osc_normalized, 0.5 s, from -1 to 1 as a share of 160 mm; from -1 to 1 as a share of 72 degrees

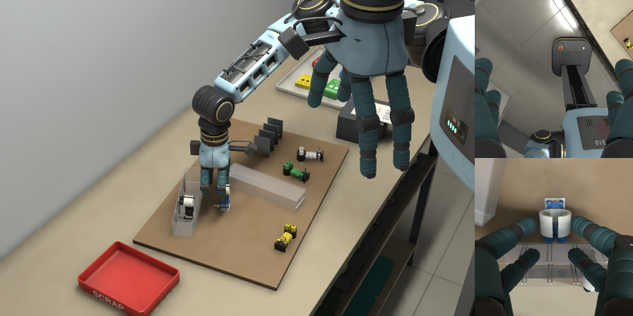R 451 -389 73, 0 0 -100, 41 91 0, 30, tips 19 -23 131, 19 23 131, -19 23 131, -19 -23 131. L 462 196 634, 0 0 -100, 0 -100 0, 112, tips 19 66 131, 19 -66 131, -19 -66 131, -19 66 131. Base. Camera 766 705 1040, -25 -75 -61, -95 32 0

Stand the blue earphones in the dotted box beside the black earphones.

[0.003, 0.003, -0.006, 0.000, 0.000, 0.000, 0.82, 0.000, 0.021, 0.000, 0.000, -0.037, 0.000, 0.000, -0.030, 0.001, 0.000, 0.022, 0.000, 0.000, 0.000, 0.000, 0.000, 0.000, 0.000, -1.00, 0.000, 0.000, 0.000, 0.000, 0.000, 0.000, 0.000, 0.000, 0.000, 0.000, 0.000, 0.000, 0.000, 0.000, 0.000]
